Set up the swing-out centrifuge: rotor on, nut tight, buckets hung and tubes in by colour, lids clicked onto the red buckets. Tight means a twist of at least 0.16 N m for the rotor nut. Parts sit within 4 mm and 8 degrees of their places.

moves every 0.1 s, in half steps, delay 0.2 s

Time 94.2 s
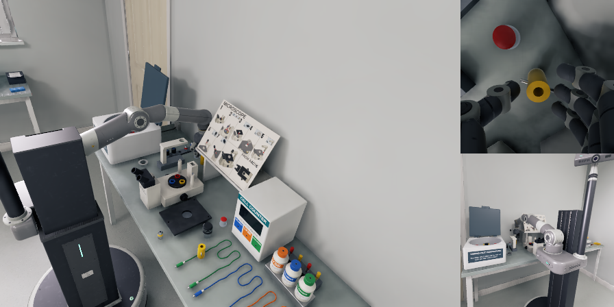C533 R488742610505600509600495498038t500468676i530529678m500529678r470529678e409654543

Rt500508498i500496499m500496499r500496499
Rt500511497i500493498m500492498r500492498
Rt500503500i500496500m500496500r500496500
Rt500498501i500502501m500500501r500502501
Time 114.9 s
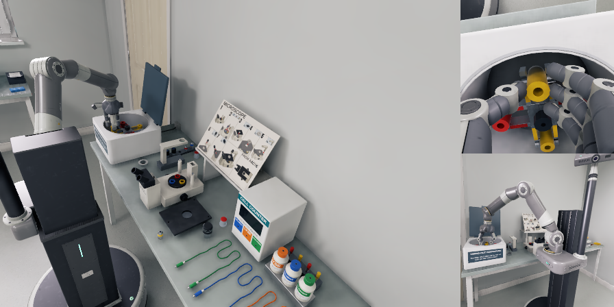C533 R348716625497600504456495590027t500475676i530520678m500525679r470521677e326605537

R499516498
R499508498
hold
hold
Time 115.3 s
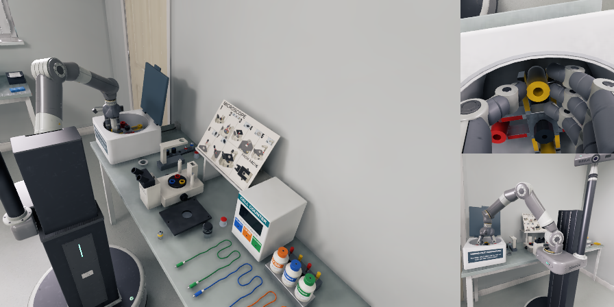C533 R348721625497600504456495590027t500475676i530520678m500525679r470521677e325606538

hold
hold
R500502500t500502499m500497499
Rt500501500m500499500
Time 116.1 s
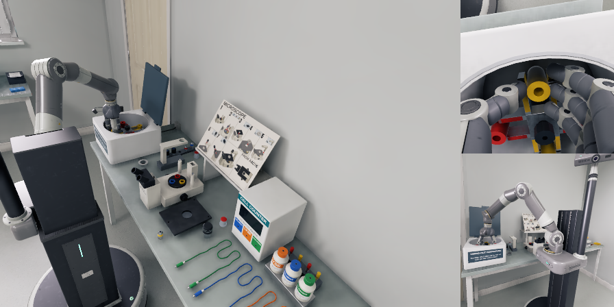C533 R348721625497600504456495590029t500474676i530521678m500527679r470522677e325606538

Ri500508500m500505499
Rt500496500i500506500m500502500r500505501
hold
Rm500499500
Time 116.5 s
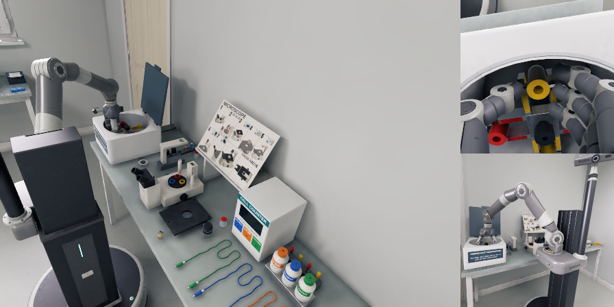C533 R348721625497600504456495590042t500467676i530530678m500532678r470529677e325606538

R504494499500502500500
R507486496500504500500
R521466486500512500500t500506500i500495500m500494500r500494500
R546438471500526500500
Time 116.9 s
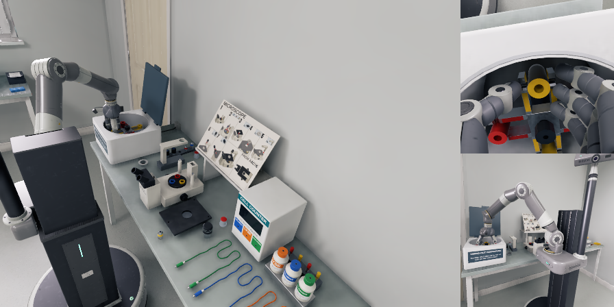C533 R349720624497600504457495590042t500466676i530531678m500532678r470531678e326605537

R569422458500538500500t500506500i500495500m500494500r500494500
R583424448498548501500t500502500i500499500m500499500r500499500
R588444444498552501500t500506498i500497499m500496499r500496499
R590470444498552499500t500502500i500498500m500498500r500499500
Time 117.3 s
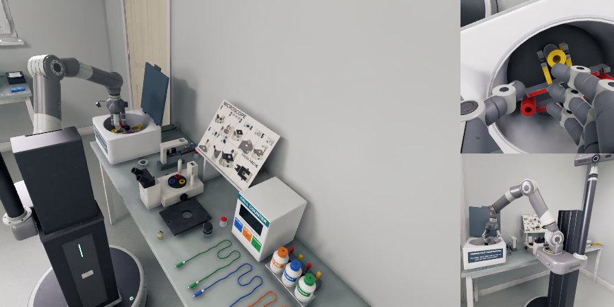C533 R363705616498600505483495598030t500472676i530526678m500526678r470525678e330598528

R592490443498554499500t500505499i500498500m500497499r500497499e511492487
R593498445498554501500t500499500m500499500r500501500e509496495
R587504447498550501500m500501500
R580512451498546501500m500501500r500501500
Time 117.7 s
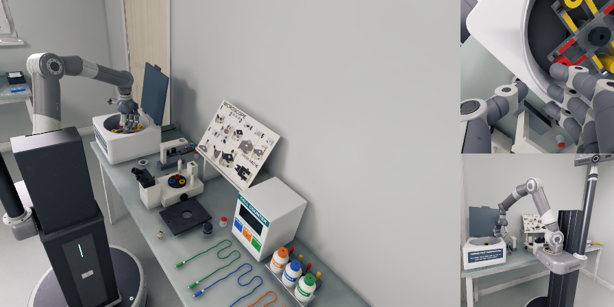C533 R385701602500600504528496596025t500475675i530524678m500523678r470523678e333596523

R561528464498534499500
R534548480499520498500
R514550492499508498500
R505534496
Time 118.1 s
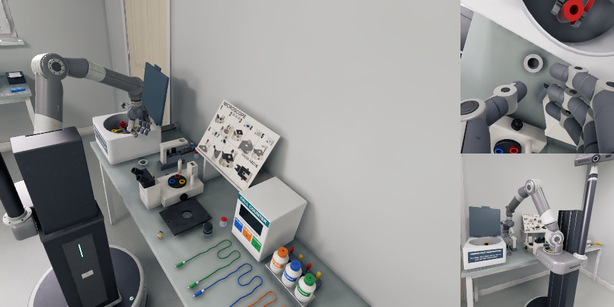C533 R396708595501600504549497587027t500474675i530524678m500524678r470524678e335597526

R499518498
R498506501
hold
R500500500
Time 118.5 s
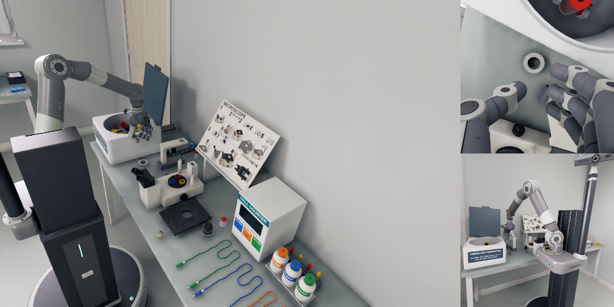C533 R397712595501600503549496587027t500474675i530524678m500524678r470524678e335598528

R500500500
B499500500
B495500500
B489500500
B483500500
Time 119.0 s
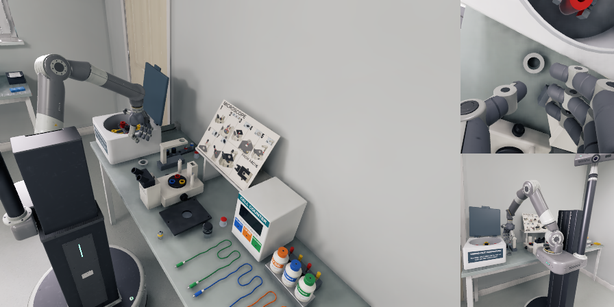C533 R397712595501600503549496587027t500474675i530524678m500524678r470524678e336598528

B478500500
B473500500
B468500500
B463500500
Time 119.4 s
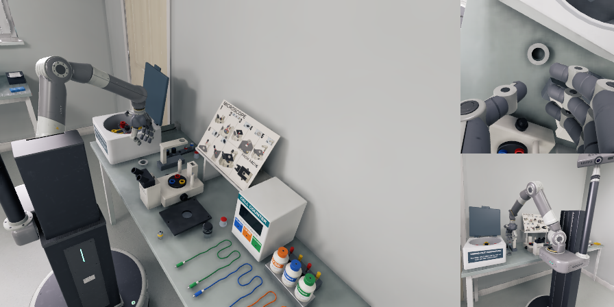C533 R403712587501600503549496587027t500474675i530524678m500524678r470524678e342598520

B458500500
B453500500
B449500500
B446500500
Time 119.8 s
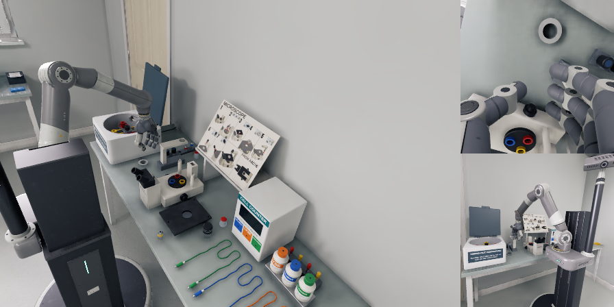C533 R415712570501600503549496587027t500474675i530524678m500524678r470524678e352598506

B442500500
B439500500
B435500499
B433500499
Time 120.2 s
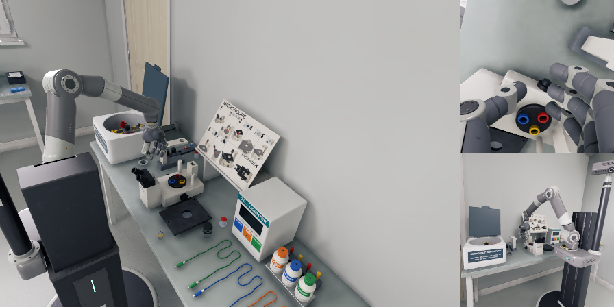C533 R431712550501600503549496587027t500474675i530524678m500524678r470524678e368598486

B431500500
B430500500
B428500500
B427500500
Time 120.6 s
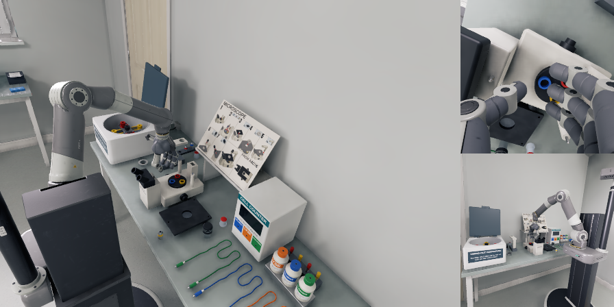C533 R447712528501600503549496587027t500474675i530524678m500524678r470524678e386598462

B427500500
B427500499
B427500499
B428500500
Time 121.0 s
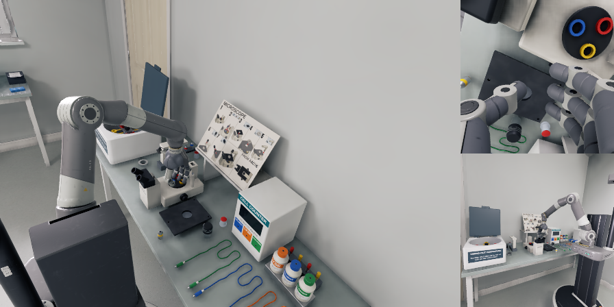C533 R467712502501600503549496587027t500474675i530524678m500524678r470524678e405598436

B429500500
B431500500
B433500500
B436500500
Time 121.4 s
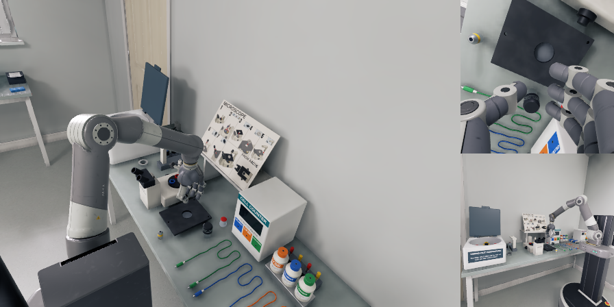C533 R486712477501600503549496587027t500474675i530524678m500524678r470524678e424598411

B439500499
B442500499
B445500500
B450500500
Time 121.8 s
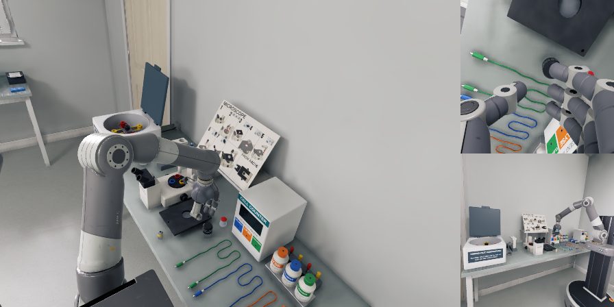C533 R504712453501600503549496587027t500474675i530524678m500524678r470524678e441598389

B454500500
B458500500
B463500500
B468500500
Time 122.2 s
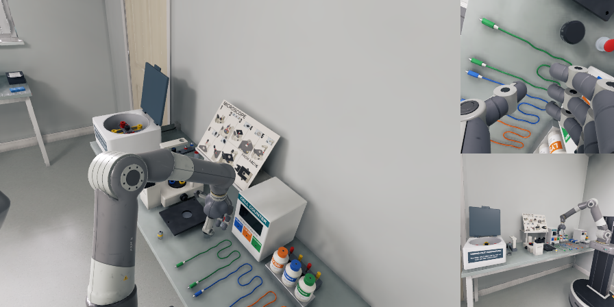C533 R515712439501600503549496587027t500474675i530524678m500524678r470524678e453598372

B473500500
B478500500
B484500500
B490500500
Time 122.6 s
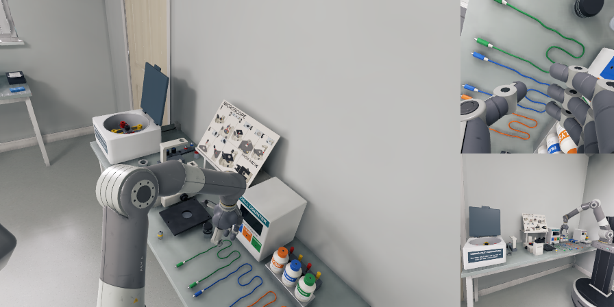C533 R523712428501600503549496587027t500474675i530524678m500524678r470524678e460598362

B495500500
hold
hold
R500492500
